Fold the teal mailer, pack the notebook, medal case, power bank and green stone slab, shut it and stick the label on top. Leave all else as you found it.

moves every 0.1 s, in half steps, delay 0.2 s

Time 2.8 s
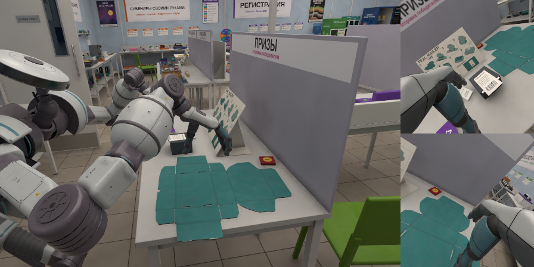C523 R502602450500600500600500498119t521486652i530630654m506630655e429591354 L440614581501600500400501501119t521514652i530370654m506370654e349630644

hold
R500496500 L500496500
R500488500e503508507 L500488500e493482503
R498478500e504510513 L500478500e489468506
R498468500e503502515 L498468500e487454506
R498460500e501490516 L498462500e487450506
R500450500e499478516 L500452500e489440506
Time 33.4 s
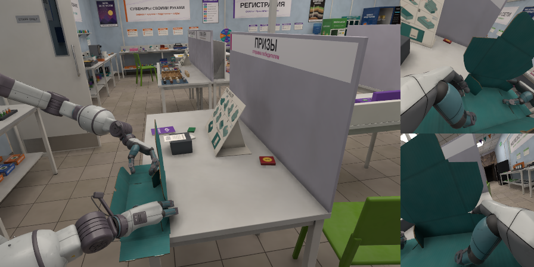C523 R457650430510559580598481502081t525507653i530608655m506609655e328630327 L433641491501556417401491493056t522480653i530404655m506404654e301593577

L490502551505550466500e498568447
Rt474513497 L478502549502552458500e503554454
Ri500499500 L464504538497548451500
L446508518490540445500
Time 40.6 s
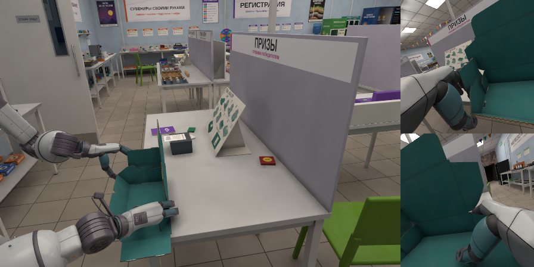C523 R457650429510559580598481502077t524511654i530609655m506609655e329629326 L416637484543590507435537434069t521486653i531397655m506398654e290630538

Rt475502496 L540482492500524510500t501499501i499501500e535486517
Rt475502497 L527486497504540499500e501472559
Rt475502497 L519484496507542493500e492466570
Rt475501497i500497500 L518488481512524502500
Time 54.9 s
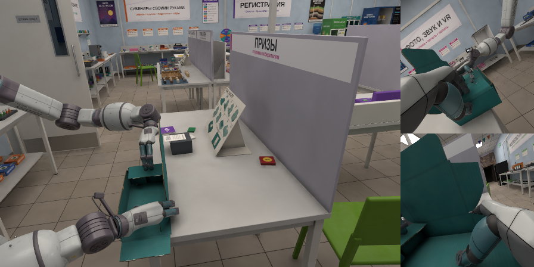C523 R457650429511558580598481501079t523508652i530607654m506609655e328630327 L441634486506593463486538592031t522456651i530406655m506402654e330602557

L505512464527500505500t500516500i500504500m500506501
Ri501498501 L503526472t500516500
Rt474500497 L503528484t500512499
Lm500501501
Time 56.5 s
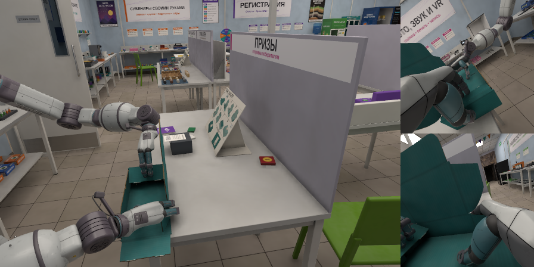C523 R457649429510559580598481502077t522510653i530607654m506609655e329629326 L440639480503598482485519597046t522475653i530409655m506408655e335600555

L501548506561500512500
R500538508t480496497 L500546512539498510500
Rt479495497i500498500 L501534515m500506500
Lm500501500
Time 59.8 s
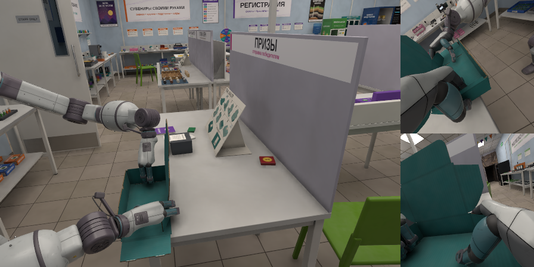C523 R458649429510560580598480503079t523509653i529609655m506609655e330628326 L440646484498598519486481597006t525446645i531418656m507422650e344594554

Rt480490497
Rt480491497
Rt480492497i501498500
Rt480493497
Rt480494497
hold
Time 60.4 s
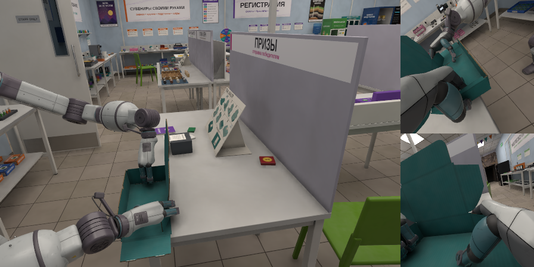C523 R457649429510560580598480502079t523509652i530608654m506609655e329629326 L440646484498598518486482597006t525446645i531418656m507422649e344594553

Rt479495497
Lt496516508i499508499m499492505
Rt479496497 Li499510499
R500536510498502491500t479497497 L504516493t497513507i499504499
Ri500498501 Lt499502502i500502499m499499501
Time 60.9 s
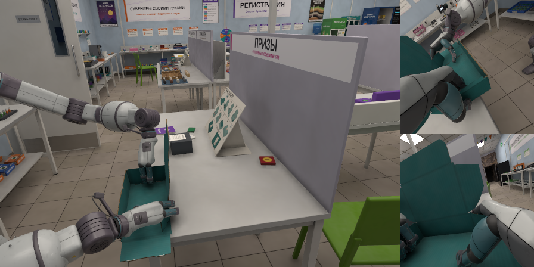C523 R457650429510560580598480502079t523509652i530609654m506609655e329629326 L440647484498598518486482597012t523452649i530421656m507419652e344595553

Rt478499498i499498501 L504506501t500495499i500502499
Rt478500498i499497501 L506506499
Rt478501497 Lt500496499i500504499m500502500
hold
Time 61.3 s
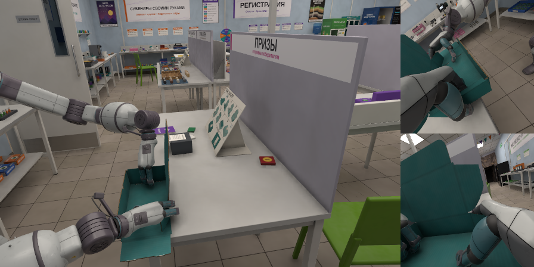C523 R457650429511559580598480502080t523509652i530609655m506609655e329629326 L440647483497598519485481597018t522459653i530425655m506416654e344595553

Rt478501497
Rt478503498i500496500
Rt478504498 Lt500499500
hold
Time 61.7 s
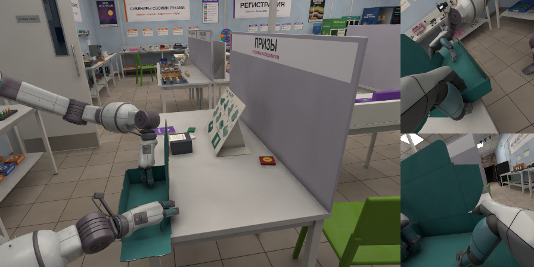C523 R457650429511559580598480502079t523509651i530609655m506609655e329629327 L440648483497598519485481597013t522455652i530426654m506418654e344595552

Rt477503498i500497500
Lt500499500i500503499m500501500
hold
Rt476502498i500497500 Lt500498500
L504504501
Rt476501497 Li500504499
Ri500498500
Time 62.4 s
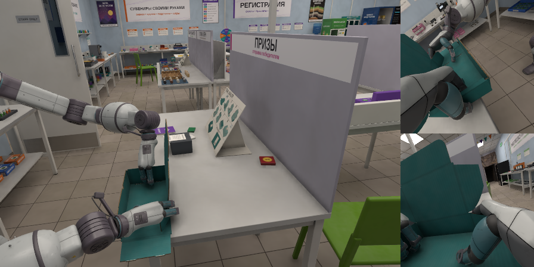C523 R457649429510559580598481502077t523511653i530608655m506609655e329629326 L440648483497598519485481597012t522455652i530427654m506419654e344595552

Rt475500496 Lt500498499m500501500
hold
hold
Rt475499497 Lt500499500i500502500
L504504501t500500501i500501500m500499500
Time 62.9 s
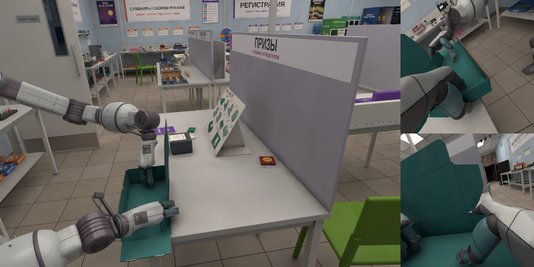C523 R457649429510559580598481502077t522511653i530607654m506609655e329629326 L440647483497598519485481597011t522455652i530427654m506419654e344595552

Ri500499500 Lt500501500i500499500
Rt475498497 Lm500498500
Lt500501500i500499500m500498500
Rt475497497 Lt500502500i500499500m500498500
Rt476496496 Lt500505500i500495499m500495500
Lt500512500i500488499m500492500
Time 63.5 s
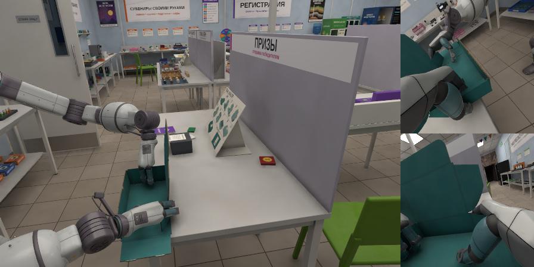C523 R457649429510559580598481502077t522511653i530608654m506609655e329629326 L440647483497598519485481597015t522456652i530425655m506418654e344595552

Rt476494496i501499501 Lt500515500i499484499m500489500
Rt476492497 Lt500515501i499481500m500487501
Li499484500m500487501
Rt476491496 Lm500489501
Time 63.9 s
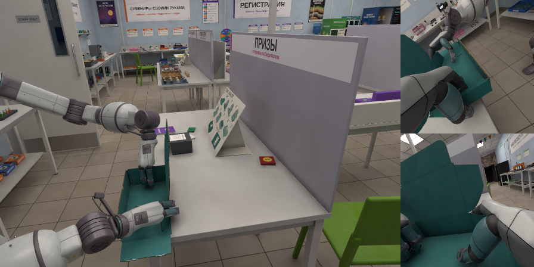C523 R458649429511559580598480502076t523512653i530608655m506609655e329629327 L440647483497598519485481597040t521470653i530411653m506408654e344595553

Rt476490496 Lt500502500m500492501
Rt476489496 Li500496501m500493501
Rt476488496 L504510501i500498501m500494501
Ri500499500 L504508503i500500501
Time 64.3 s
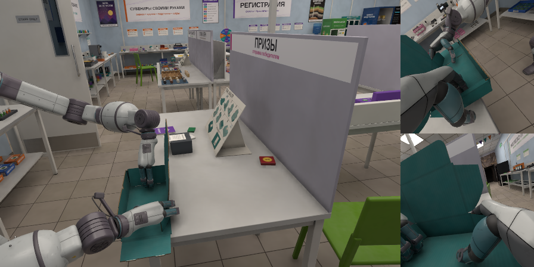C523 R458649429511559580598480502076t523512653i530608655m506609655e329629326 L440647483497598519485481597056t521476653i529401653m506400654e344595553

Rt476487496 L503506505502498500500i500501501m500496501
Rt476487496 L500504508i500502501m500497501
Rt477486495i500499499 L502502511504496501500i500504501m500499501
L502498513504496503500i500505501
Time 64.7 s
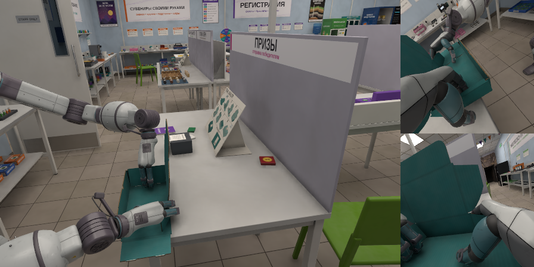C523 R458649429511559580598480501076t523512653i530608655m506609655e329629327 L440646483498598519484481597058t521477653i529401655m506396655e344594553

Rt477486495 L502496511504492503500i501506500m499503500
L501490506506488501500i501506500m500504500
Rt476488496 L498484500511476504500i500505499m500505499
Rt476489496 L497476493519462508500i500505499m500505500
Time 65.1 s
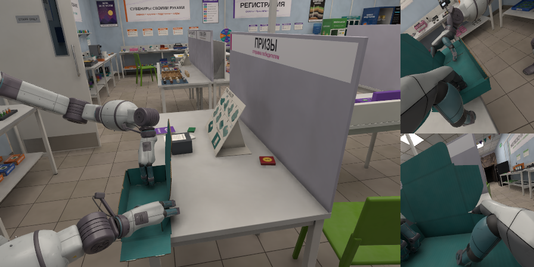C523 R458649429511559580598480502078t523510652i530608654m506609655e329629327 L440645485496598520480479596056t521477653i530404656m506397655e344594554

Rt476490496i499499501 L498474487522452511500m500504500e522482494
L501474484522446511500i500503499m500503500
Rt476491496 L503474484520444512500i499500500
Rt476492495 L503476486518444514500i500498500m500504499
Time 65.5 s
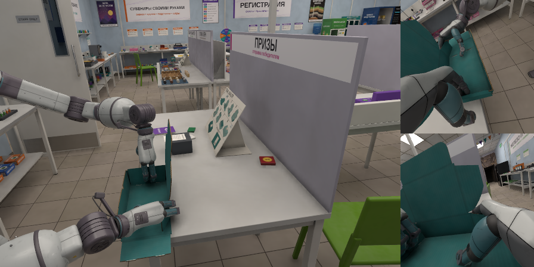C523 R458649429511559580598480502079t523510652i529609655m506609655e329629327 L438639484482593531453464581051t521477653i530409654m506402655e347591553

L504478489514444513500
Rt476493495 L506484489510444510500m500504499
Rt474494495i501498500 L506492489507442507500i500499500m500504499
Rt474496495 L506494491505440505500m500505499
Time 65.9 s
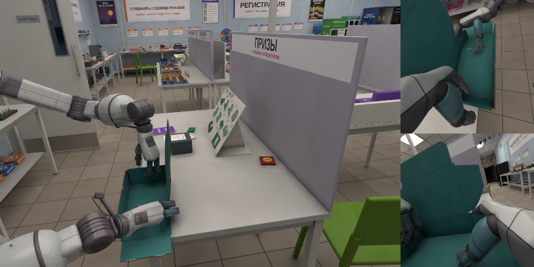C523 R458650429511559580598479501079t523510651i529609655m506609655e328629327 L437634480462588528430453554052t521477653i530407654m506402655e352590549

L504502493502448500500
Rt478495496 L503510496501462496500
Rt481494497 L502514500499478496500
Rt483493498 Lm499503500
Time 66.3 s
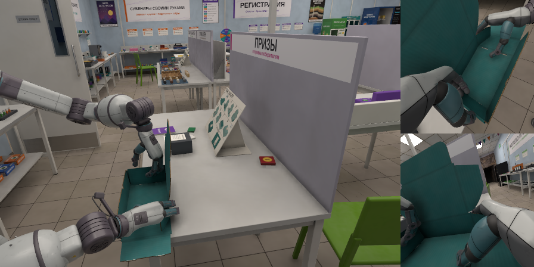C523 R458650429512559580598480500078t523510651i530609654m506609655e328630328 L437633478454587515417452528051t521477653i530407654m506405654e352592547

Rt481493498
hold
Rt482493497 Lm499501500
Rt484492498i500497501 Lm499500500
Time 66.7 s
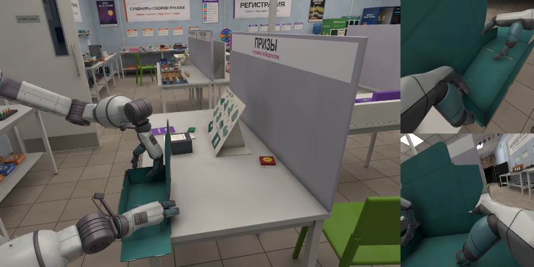C523 R458650429512559580598479501078t525510652i530609654m506609655e328630327 L437633478455588511414453522050t521477653i530407654m506406654e351594547

Rt485492498
Rt487491498 L503508505502498500500m500499501
Rt488492498i499497500 L503510507502494500500
Rt489491498 L502510509500490500500
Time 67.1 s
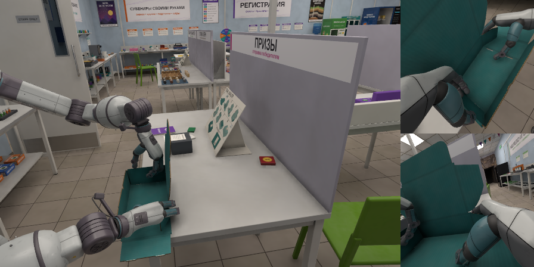C523 R458650429512559580598479501078t526510651i531609655m506609655e328629327 L437633478455588511414453522050t521477653i530407654m506406654e351594547

Rt489491498 L502510509500492500500m499498500
L503508507500494502500
Rt488492498
Rt488492499 Lm499498501
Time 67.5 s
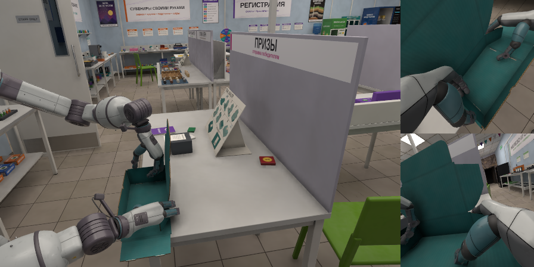C523 R458650429512560579598478502078t529510650i530608655m506609655e328629327 L437634478454589509413453517051t521477653i530407654m506406654e350594547

Rt488491499 L501508506
Rt490491499 Lm498497501
Rt488491499 L501510506502504500500
L501510506502508500500
Rt487491499i499498500 L501514506500508500500m499497501
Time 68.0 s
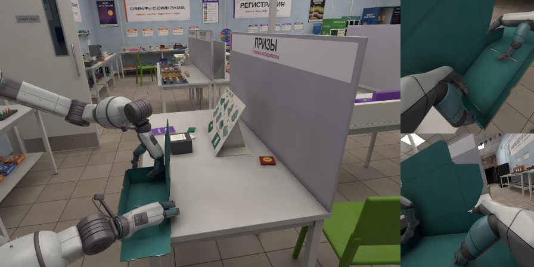C523 R458651429512560579598478502078t530509650i530608655m506609655e328629327 L437634478454588508413453517051t521477653i530407654m506405654e350594547

L501522506m499497501
L501528506
L499536504m500501500
Ri500499500 L497536506500500500500t499496500i500501500
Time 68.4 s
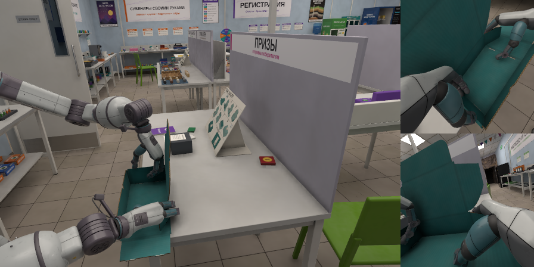C523 R458651429512560579598478502078t529509650i529607655m506609655e329629327 L438635478454588510414453520054t522479653i530407654m505404655e350594546

L495534505t499491499i500503499m501502499
hold
Rt487490499 Li500502500
Rt487491499i500499500
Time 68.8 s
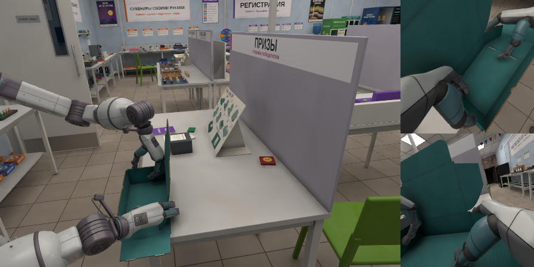C523 R458651429512560579598478502079t529509650i529608655m506609655e329629326 L438636478452587510415451519055t522482653i530409654m506406654e351594545

Rt488491499
Rt486491499
hold
R504504503500500500500
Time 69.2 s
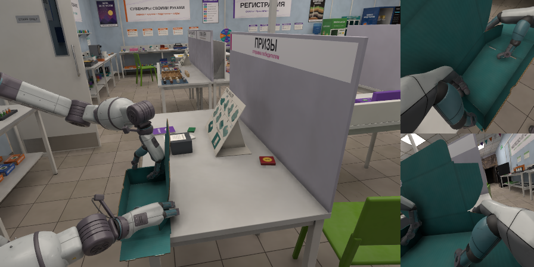C523 R458651429512560579598478502079t529509649i530608654m506609655e329629326 L438636478452587510415451519054t522482653i530410654m506406654e351594545

hold
Rt486491499
Rt489492499i501500500
Rt489492499
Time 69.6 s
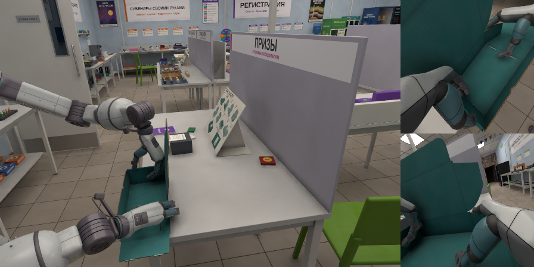C523 R458650429511559580598479502082t524506649i529607654m506609655e329629326 L438636478452587510415451519054t522483653i530410654m506407654e351595546

Rt489494499
Rt489492499
R504504501500500500500t489494499
Rt488492499i500501500
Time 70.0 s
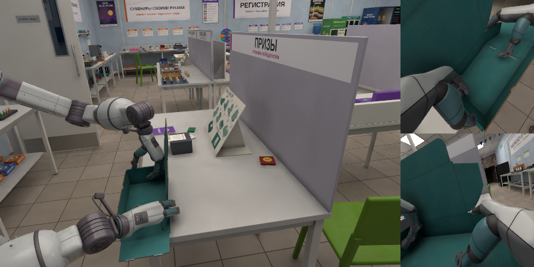C523 R458649429511559580598479502083t524505649i530608654m506609655e329629327 L438636478452587511415451519054t522483653i530410654m506407654e351595546

Rt490495499
Rt492494499
Rt492496499
R504504501500500500500t492495499
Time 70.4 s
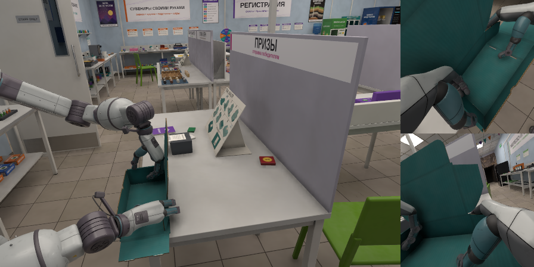C523 R458649429511559580598479501086t520502650i530608654m506609655e329629327 L438636478452587511415451519054t522483653i530410654m506407654e351595546

Rt493497499
Rt493496499
Rt495499499i499500500
Rt496496499i499503500m500503499 L497524506
Rt497496499i499504500 L499506504
Rt497496500i500503500m500502500 L500484498499504496500
Rt499496501i500501500 L508476481495524485500
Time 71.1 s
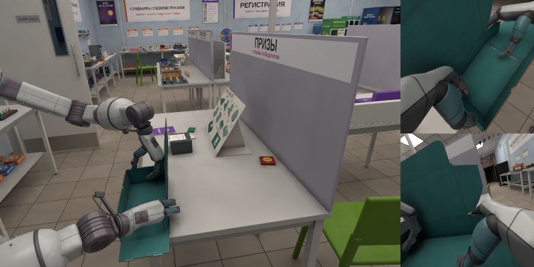C523 R458648429511558580598480501089t518500649i529610655m506610654e329629327 L438636478453587511415451519054t522483653i530410654m506407654e351595546

R500504502t501501503i501499500 L516480462490548476500t500493500i500501500m499502500
Rt502507504i501497501m500498500 L516498458485562473500t500503501i500498501
Rt502511503i500494501m500497500 L513510466480566476500t500504501
Rt501512501i500494500m500496499 L510514482483548484500i500498500
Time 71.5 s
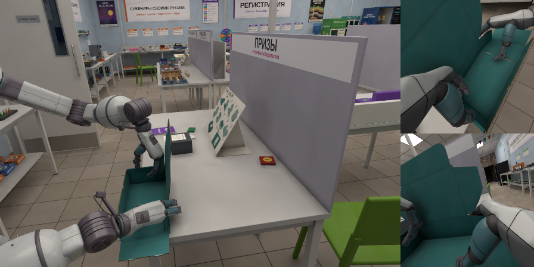C523 R459648429511559580598480501092t520499651i529611655m506612655e329629327 L440632475462591515415459533044t522472652i530410654m506406654e351594547

L505510493491524492500
Rt500496499i500505499m500503500
hold
Ri500505500
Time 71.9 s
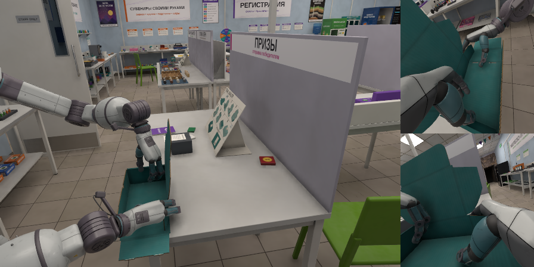C523 R459649429511559580598480501074t522512654i530605655m506608654e329629327 L443634471478596516427473563048t521476653i530408655m505408654e348595548

R500500500 L500500500500500500500
R498512502498500498500 L503504496494514497500
R491532502497500495500t500499500 L504514489488538489500
R487540504495500495500 L505526487480556486500
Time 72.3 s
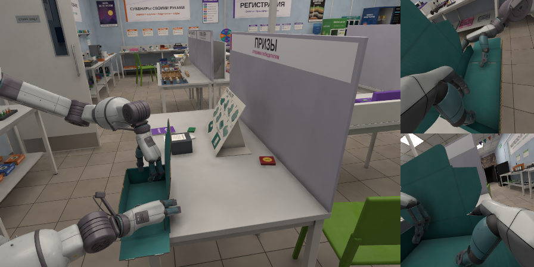C523 R459649429511559580598479501085t521506653i530611655m506611654e329629327 L442634470479596516427473563048t521476653i530408654m505408654e348595548

R491536504t495497500 L507528487477566483500
Rt489495500 L512538492476566485500
Rt487493500 L515556497475566491500
R499524506t485492500 L513564498480552496500
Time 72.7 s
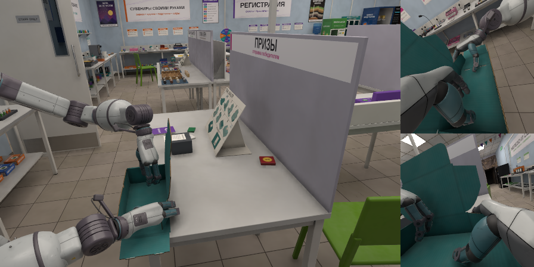C523 R457651429512560579597477502081t532510653i530612655m506611654e328629326 L444637467492599510451487586048t521476653i530408654m505408654e346596549

R499522506t483491499 L506554499490528498500
R502510498498502498500t481490499 L502536500
R511492488500502502500t479489498 L500524500
R520474469503504515500t477489497 L500520500500500502500
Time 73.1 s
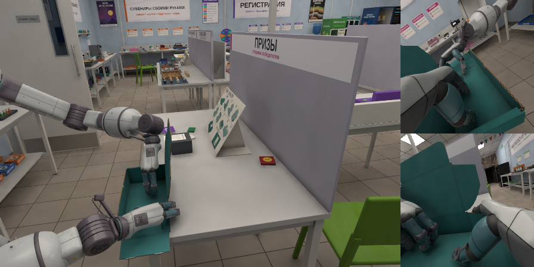C523 R458651429511560580598479502082t532509654i530611655m506611654e329629326 L446647466499600499484500599048t521476653i530408654m505408654e347599544

R527464446510506533500t480492497
R529460434515508546500t491498498 L500520500
R530456430519508551500t508504501 Lt499501500m500500501
R523466447514506542500t512506502
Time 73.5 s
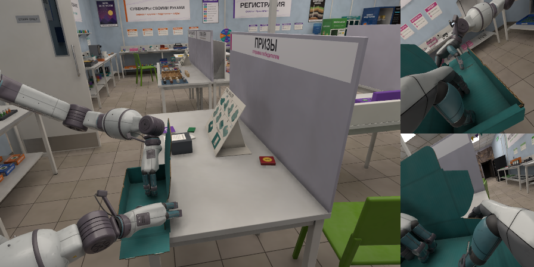C523 R460646424506558581600491499092t510499652i530611655m506611654e331627325 L446648466498600500484500599048t522476653i530408654m505408654e348599544

R514482472t511505502
Lm501498501
Rt502501500
L500520502500500500500i499498501
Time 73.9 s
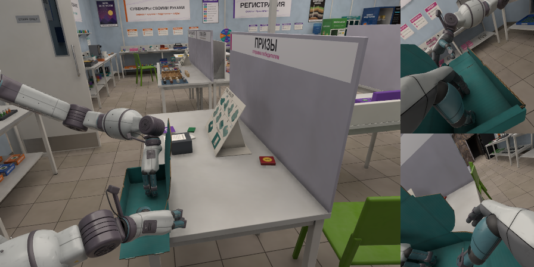C523 R464639413495550587598518495087t519504653i530611655m506611654e337622320 L446648466498600500484500599048t522477653i530409654m505409654e348599544

Lt498499500
hold
R504506501 Lm500498501
R504506499 Li500497500
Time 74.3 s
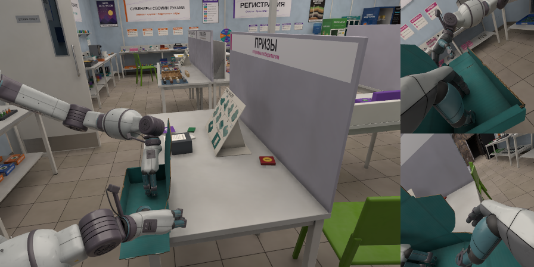C523 R464639413496550586598518495086t521505653i530611655m506611654e337622320 L446648466499600500484500599048t522477653i530409655m506408654e348600544

hold
Lm499498501
hold
Li500497501
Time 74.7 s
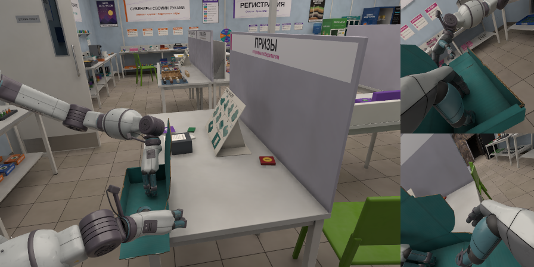C523 R464639413496550586598518495086t521505653i530611655m506611654e337622320 L446648466499600500484500599048t522477653i530408654m506408654e347600544

R500504500501500504500t500502500i500499500m500498500 Lm499497502
R488510500508496520500t500506500i500495500m500495500 Lt498499501
R473514501514494533500t500509500i500492500m500492500 Lm500497501
R454510507511496527500t500510500i500490500m500490500 Lt497499500
R439504521t500510500i500490500m500490500
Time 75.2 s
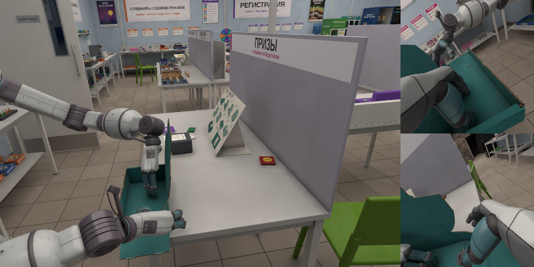C523 R463639413492548587597523496082t521507653i530609655m506609654e337622320 L446648466499600499485501599048t522476653i530408655m506408655e347600544

R437502539500506500500t500505500i500498500m500499500 Li500498500
R446502557501514496500t501508500i500497500m500500499
R460504570502524492500t500501500i500500499m500503500
R474506579500530490500t500503500i500495500m500496500
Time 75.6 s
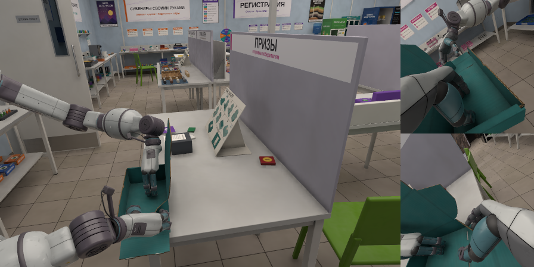C523 R452640417487543590594533497061t521518653i530600655m506600655e331623318 L446648466499600500484500599048t522476653i530408655m506408654e347600544

R490506582498536487500t500504500i500494500m500495500 Li500498500
R505506580499538485500t500505499i500494500m500495500
R510506563500532488500t500497500i501500500m500498500
R513506537500520492500
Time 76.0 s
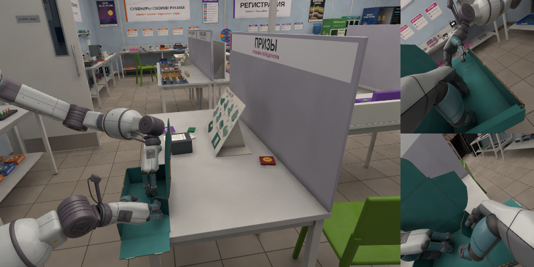C523 R446641431508543590594527479054t522522653i529596655m506598654e319634332 L446648466499600500484500599048t522476653i530407655m506408654e347600544

R511502496495494495500i500503500e502502511 Li500499500
R505502464490468498500e539474428
R502500437486450499500i500502500e564452382
R500498427484440499500e571446390 Lt496500499
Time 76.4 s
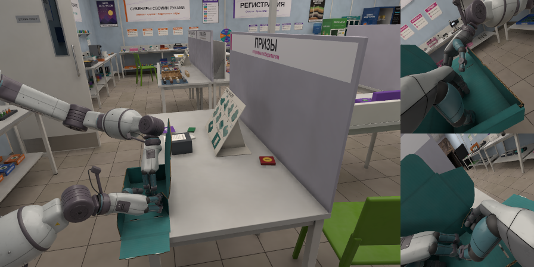C523 R448641438519544588593520469055t521520653i530596654m506596654e314639344 L446648466499600500484500599048t522476653i530407655m506407654e348600544

R499496424485434493500e570440402 Li500500501
R500498427489432486500e571436410 Li500500501
R502500425495434475500i500499500e561442428 Lt498500500i500499500
R504504427501436465500e547460460
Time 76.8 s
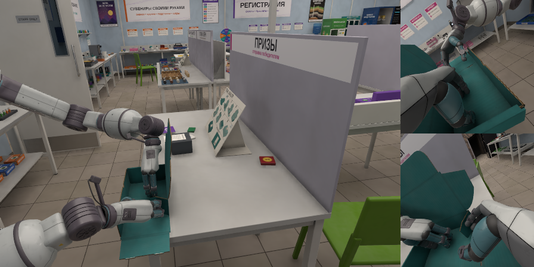C523 R445641424486553584599515507056t521520653i530597654m506596654e328628324 L446648466499600499484501599048t520476653i530408655m506408654e347600544

R503506431506438460500e539476487 Lt499500501
R501506435508438457500 Lm499497502
R486500444515444454500 Lt500500501
R468494457524454450500
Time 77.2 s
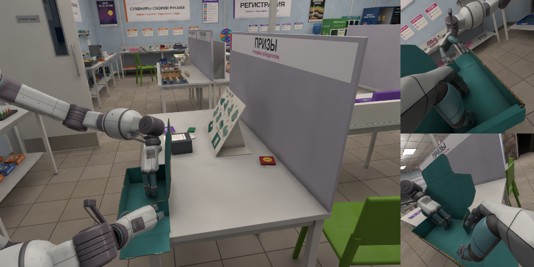C523 R444642411467559574590496543056t521520653i530596654m506596654e334623319 L446648466499600499484500599048t520476653i530408654m506408654e347600544

R449490472534462450500 Li500500501
R438486484541468447500 Lt500501500i500501500m499496501
R442488505547478448500 Lt501501500
R457494532550494451500 Lm500496501
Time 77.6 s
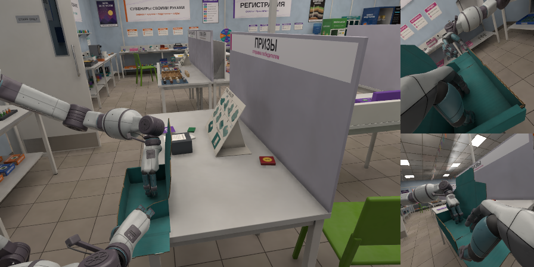C523 R436640401465560572560455566056t521520653i530596654m506596654e332626323 L446648466499600500485500599048t520476653i530407655m506408655e347599544

R491498547544502464500
R530500545527502479500
R559496544512500490500 Lt502500500m500496502
R562500549 Li500502500
